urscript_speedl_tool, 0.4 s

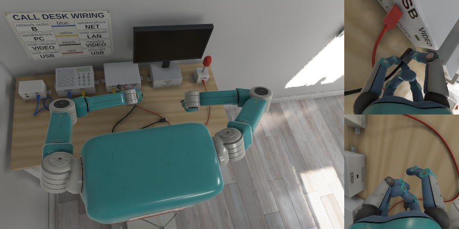R 258 1102 602, 15 92 35, -37 38 -85, 0, tips 0 13 105, 22 0 123, 0 -16 78, -22 0 123. L -18 1162 675, 16 83 53, -25 -48 84, 0, tips 0 30 123, 10 0 122, 0 17 79, -6 0 120. Base. Camera 1196, 13 89 44, 99 -15 0

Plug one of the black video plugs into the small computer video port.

speedl(in_tool([0.000, 0.000, 0.000, 0.00, 0.00, 0.00]), a=5) # right
rq_move(255) # right
set_thumb([0.000, 0.000, 0.000]) # right
set_index([0.000, 0.000, 0.000]) # right
set_middle([0.000, 0.000, 0.000]) # right
set_ring([0.000, 0.000, 0.000]) # right
speedl(in_tool([-0.006, -0.001, -0.013, -0.05, -0.04, -0.45]), a=5) # left
rq_move(255) # left
set_thumb([0.000, 0.000, 0.000]) # left
set_index([0.000, 0.000, 0.000]) # left
set_middle([0.000, 0.000, 0.000]) # left
set_ring([0.000, 0.000, 0.000]) # left
set_base([0.000, 0.000, 0.000])
